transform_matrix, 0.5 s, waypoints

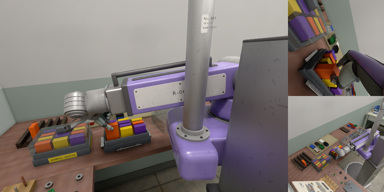R 160 462 124, 24 -45 -86, 95 31 11, 2, tips 15 32 122, 15 65 123, 7 33 70, -8 29 65, -16 31 56. Base. Camera -371 292 441, 95 2 -33, 1 -100 -5
matrix: -0.214 0.946 0.245 0.160 0.836 0.307 -0.455 0.462 -0.505 0.107 -0.856 0.124; gripper: 0.002; thumb: 0.015 0.032 0.122; index: 0.015 0.065 0.123; middle: 0.007 0.033 0.070; ring: -0.008 0.029 0.065; little: -0.016 0.031 0.056
base: 0.000 0.000 0.000

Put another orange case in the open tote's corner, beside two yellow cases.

matrix: -0.232 0.949 0.214 0.164 0.833 0.307 -0.460 0.463 -0.503 0.071 -0.862 0.087; gripper: 0.000; thumb: 0.016 0.039 0.120; index: 0.016 0.057 0.122; middle: 0.007 0.032 0.070; ring: -0.008 0.029 0.063; little: -0.016 0.031 0.057
